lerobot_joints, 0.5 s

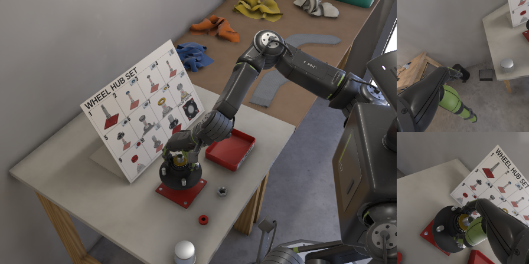R joints 110 19 -109 96 -110 79 -84, 545 -54 114, -1 -1 -100, 96 -29 -1, 49, tips 15 14 125, 25 79 125, 6 77 125, -10 41 57, -21 41 51. L joints 50 74 -11 122 78 -100 34, 402 362 223, 0 0 -100, -100 0 0, 96, tips 15 12 123, 21 -106 124, 4 -106 125, -13 -107 122, -28 -104 102. Torso joints 339. Base. Camera 388 635 989, 10 -68 -72, -99 -15 0
{"right_j1.pos": 109.6, "right_j2.pos": 18.8, "right_j3.pos": -108.8, "right_j4.pos": 95.6, "right_j5.pos": -109.8, "right_j6.pos": 78.9, "right_j7.pos": -83.7, "right_grip.pos": 51, "right_thumb_x.pos": 14.8, "right_thumb_y.pos": 14.3, "right_thumb_z.pos": 124.6, "right_index_x.pos": 24.8, "right_index_y.pos": 78.8, "right_index_z.pos": 125.3, "right_middle_x.pos": 5.6, "right_middle_y.pos": 77.4, "right_middle_z.pos": 125.1, "right_ring_x.pos": -10.1, "right_ring_y.pos": 40.8, "right_ring_z.pos": 56.6, "right_little_x.pos": -21.4, "right_little_y.pos": 40.6, "right_little_z.pos": 51.4, "left_j1.pos": 49.9, "left_j2.pos": 73.6, "left_j3.pos": -11.0, "left_j4.pos": 122.2, "left_j5.pos": 77.6, "left_j6.pos": -100.4, "left_j7.pos": 34.5, "left_grip.pos": 100, "left_thumb_x.pos": 15.0, "left_thumb_y.pos": 12.0, "left_thumb_z.pos": 123.1, "left_index_x.pos": 21.1, "left_index_y.pos": -105.6, "left_index_z.pos": 124.2, "left_middle_x.pos": 4.0, "left_middle_y.pos": -106.2, "left_middle_z.pos": 125.3, "left_ring_x.pos": -12.6, "left_ring_y.pos": -106.9, "left_ring_z.pos": 121.5, "left_little_x.pos": -28.2, "left_little_y.pos": -104.4, "left_little_z.pos": 102.2, "t1.pos": 339.1, "forward.pos": 0.0, "left.pos": 0.0, "turn_left.pos": 0.0}

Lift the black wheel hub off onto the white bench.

{"right_j1.pos": 116.5, "right_j2.pos": 19.0, "right_j3.pos": -103.5, "right_j4.pos": 92.0, "right_j5.pos": -102.3, "right_j6.pos": 84.1, "right_j7.pos": -90.8, "right_grip.pos": 36, "right_thumb_x.pos": 19.9, "right_thumb_y.pos": 64.1, "right_thumb_z.pos": 105.2, "right_index_x.pos": 21.7, "right_index_y.pos": 51.5, "right_index_z.pos": 118.3, "right_middle_x.pos": 5.2, "right_middle_y.pos": 52.3, "right_middle_z.pos": 115.9, "right_ring_x.pos": -10.0, "right_ring_y.pos": 42.7, "right_ring_z.pos": 55.8, "right_little_x.pos": -21.0, "right_little_y.pos": 40.7, "right_little_z.pos": 51.1, "left_j1.pos": 49.5, "left_j2.pos": 73.9, "left_j3.pos": -10.7, "left_j4.pos": 122.3, "left_j5.pos": 77.8, "left_j6.pos": -100.2, "left_j7.pos": 34.6, "left_grip.pos": 100, "left_thumb_x.pos": 15.0, "left_thumb_y.pos": 12.0, "left_thumb_z.pos": 123.1, "left_index_x.pos": 21.1, "left_index_y.pos": -105.6, "left_index_z.pos": 124.2, "left_middle_x.pos": 4.0, "left_middle_y.pos": -106.2, "left_middle_z.pos": 125.3, "left_ring_x.pos": -12.6, "left_ring_y.pos": -106.9, "left_ring_z.pos": 121.5, "left_little_x.pos": -28.2, "left_little_y.pos": -104.4, "left_little_z.pos": 102.2, "t1.pos": 339.5, "forward.pos": -0.1, "left.pos": 0.1, "turn_left.pos": 0.0}
